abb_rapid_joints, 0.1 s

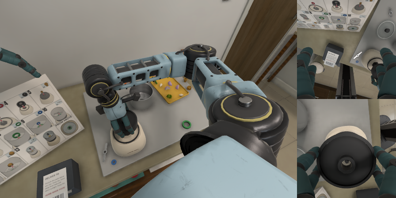R joints 68 52 -76 122 -102 105 99, 369 -199 177, -10 -16 -98, -86 51 0, 87, tips 19 -52 132, 19 52 132, -19 52 132, -19 -52 132. L joints 110 -13 -105 22 -65 101 -55, 578 1 380, 0 0 -100, 0 -100 0, 112, tips 19 66 131, 19 -66 131, -19 -66 131, -19 66 131. Torso joints 818. Base. Head -46 50. Camera 108 -57 653, 44 -46 -77, -72 -69 0
T_ROB_R: MoveAbsJ [67.6,51.7,-75.9,122.2,-101.8,105.0,99.2], vmax, fine, tool0;
T_ROB_R: g_MoveTo 87.2;
T_ROB_R: Set_thumb [18.5,-51.6,131.6];
T_ROB_R: Set_index [18.6,51.7,132.3];
T_ROB_R: Set_middle [-18.6,52.1,131.6];
T_ROB_R: Set_ring [-18.6,-52.4,132.2];
T_ROB_L: MoveAbsJ [110.5,-12.7,-104.7,22.2,-64.9,101.4,-55.1], vmax, fine, tool0;
T_ROB_L: g_MoveTo 111.7;
T_ROB_L: Set_thumb [18.6,66.1,131.0];
T_ROB_L: Set_index [18.6,-66.1,131.0];
T_ROB_L: Set_middle [-18.6,-66.1,131.0];
T_ROB_L: Set_ring [-18.6,66.1,131.0];
Set_torso [817.8];
Set_base [0.0,0.0,0.0];
Set_head [-46.4,50.4];

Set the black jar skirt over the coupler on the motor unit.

T_ROB_R: MoveAbsJ [67.1,51.7,-76.6,122.1,-102.6,103.9,99.0], vmax, fine, tool0;
T_ROB_R: g_MoveTo 72.2;
T_ROB_R: Set_thumb [18.3,-41.1,132.7];
T_ROB_R: Set_index [18.6,34.5,133.4];
T_ROB_R: Set_middle [-18.6,32.7,132.7];
T_ROB_R: Set_ring [-18.6,-33.3,133.7];
T_ROB_L: MoveAbsJ [110.5,-12.5,-104.7,22.6,-64.9,101.3,-55.0], vmax, fine, tool0;
Set_base [-0.2,-0.2,0.0];
